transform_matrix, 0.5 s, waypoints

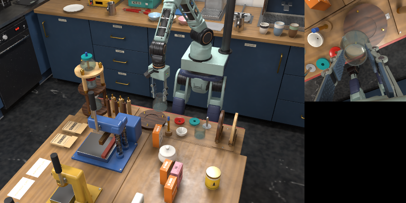R 500 -97 180, 0 1 -100, -18 -98 -1, 48. Base. Camera 1775 402 1172, -74 -31 -60, -37 93 -3
matrix: 0.983 -0.184 0.000 0.500 -0.184 -0.983 0.007 -0.097 -0.001 -0.007 -1.000 0.180; gripper: 0.048
base: 0.000 0.000 0.000

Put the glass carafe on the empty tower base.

matrix: 0.971 -0.240 0.008 0.513 -0.240 -0.971 0.003 -0.143 0.007 -0.005 -1.000 0.109; gripper: 0.039
